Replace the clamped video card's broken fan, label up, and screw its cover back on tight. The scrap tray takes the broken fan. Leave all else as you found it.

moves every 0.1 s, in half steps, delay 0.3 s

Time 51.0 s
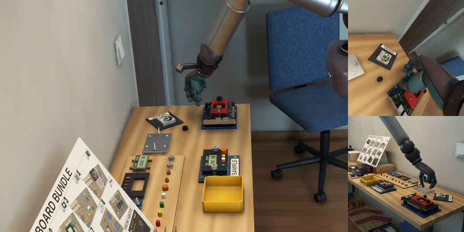C526 R501705703499600500468499595027t515526625i523567625m507568625r490540566l478539559e546583636

R558502549498644500500e484554585
R553502546498644500500e486562591
R546502540498644500500e492568599
R541500537498642500500
R534500531498640500500
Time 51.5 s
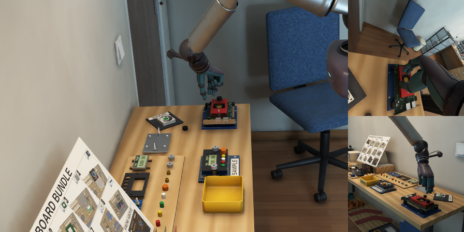C526 R513705714499600501565500576027t515526625i523567625m507568625r490540566l478539559e544587652

R528500527498634500500
R523502522498620500500
R519506517498596501500
R512514511498566501500
R507530506498538501500
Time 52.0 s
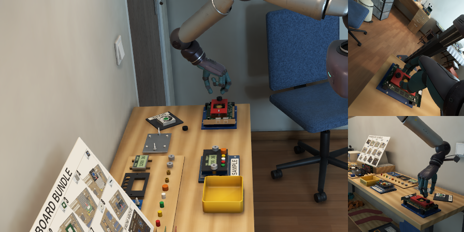C526 R520705721500600501599500486027t515526625i523567625m507568625r490540566l478539559e544599672

R506540501t500506500i500495500m500495500
R504540501
R502530500500502500500t500506500i500495500m500495500
Rt500505500i500495500m500495500
Rt500503499i500499500m500499500
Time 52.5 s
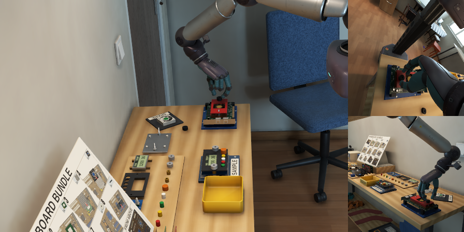C526 R522710723500600500586500450022t515529625i523565625m507566625r490540566l478539559e547607683

Rt501511496i500496498m499496498r500500499l501500499
Rt502520493i499492497m499492496r500500497l501500497
Rt503524490i498489496m499489495
R502498499500498500500r500500497l501501497
R502498499500482500500t503524490i498489496r500500497l501501497
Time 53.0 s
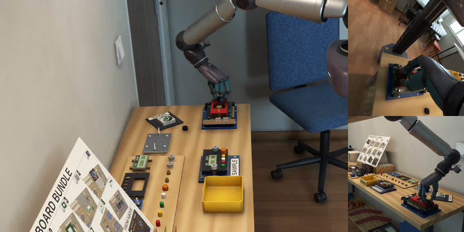C526 R522713723500600500586500449012t515534624i524561625m506561625r490540565l479539559e547610684

R503498497500456500500t502523491m500490496
R503498497500420500500r500500497l500500498
R503498497502388500500r500501497l500500498
R505498497502366500500e478438406
R505498497500352500500
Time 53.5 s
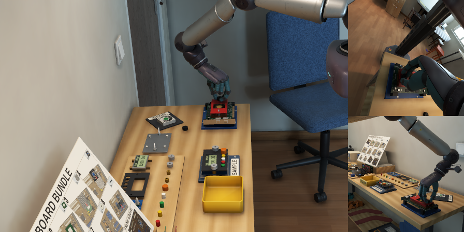C526 R522713723500600500592500462010t516535624i524560625m505560624r490540561l479540554e546610683

R504498499500346498500r500501498l500501499
R504498499500344498500e503426410
R504498499502342499500
R504498499502342499500m500491496r500501499l500501499
R504498499502350500500
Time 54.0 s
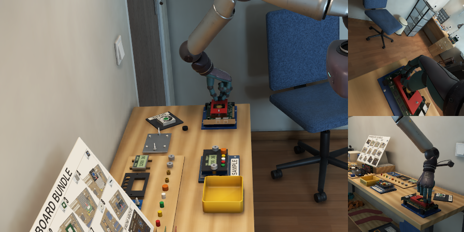C526 R522713723499600500583501555010t516535624i524559625m506559624r490541557l479540552e543597665

R504498499500358500500
R507498498498364500500t501524490m500492496r499501499e481552417
R506498499498364500500e476576439
R504498501500360500500
R503498503502352500500
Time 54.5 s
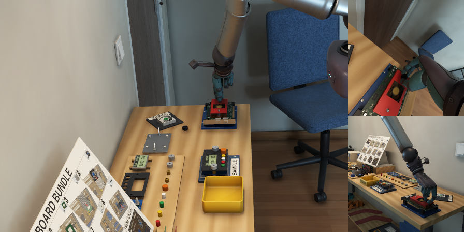C526 R522713722500600500490500600010t516534624i524559625m506559624r490542556l478542551e543589647

R503498503501348502500
R503498503500344502500e491570597
R503498503500344502500
R501498502498344501500
R501498502498344501500e511570599
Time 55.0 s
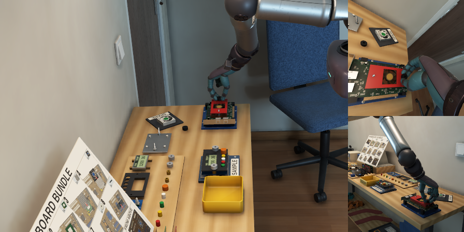C526 R523713723501600500409501542010t516535624i524560625m506560624r490543556l478542551e539605644

R501498502498342501500
R501498502498342501500
R502498500498342501500
R502498500498344500500
R500498498498344500500e513540532
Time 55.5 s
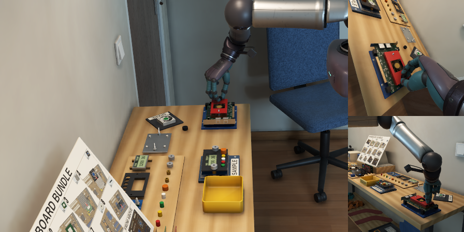C526 R523713723500600501423501437010t516535624i524560625m506560624r490543556l478542551e539619664

R500498498499344498500e508526516
R500498498498344500500
R500498498500344500500
R500498498500344498500
R501498496500344498500
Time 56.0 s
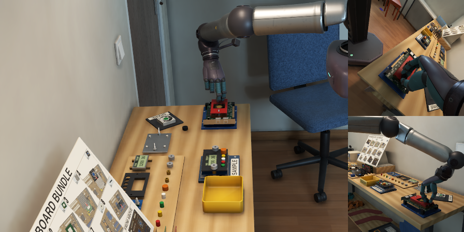C526 R522713723499600500524501403010t515535624i524559625m506560624r490543556l478542551e542629673

R501498496500344498500
R503498497500344498500
R503498497502344499500
R503498497502344499500
R505498497502344499500
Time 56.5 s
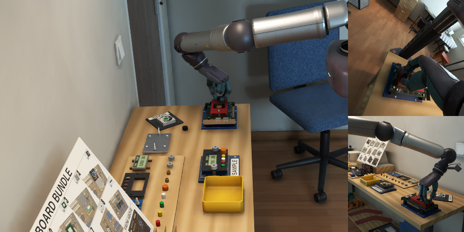C526 R522713723499600500598501480010t515535624i524560625m506560624r490543556l478542551e539634657

R504498499502346499500
R506498499502358499500t501522491i498488496
R506498501504372501500t500520492i498489496e507410446
R506498501504390501500t500509497i499495498m500496498
R506498501504408501500t500499500i500501500m500501500e487338552
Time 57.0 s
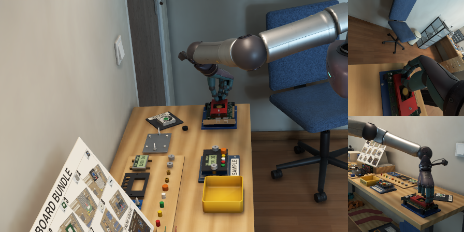C526 R522713722500600498561502579010t515535624i524560625m506560624r490543556l478542551e541635624

R506498501504452501500t500498500i500503500m500502500
R504498499502504500500t500497500i500505500m500505500
R502498500500554500500t500492500i500508500m500508500r500498502l500499501
R500498500500588500500t500491500m500506501r500498506l501498505
R500498500502610500500t500494501r500500505l500499504
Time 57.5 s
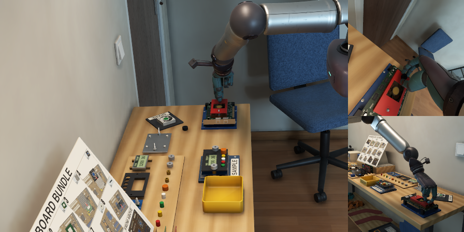C526 R522713722500600499501501600014t515532624i524562625m506562624r490543556l478542551e540612623

R502498500502630499500r500500503l500499503
R503498503500644498500t500501500r500500502l501498503
R505498505500654498500t500501500r500500502
R505498505500656498500r500500502l501499503
R505496505498656500500r500500502
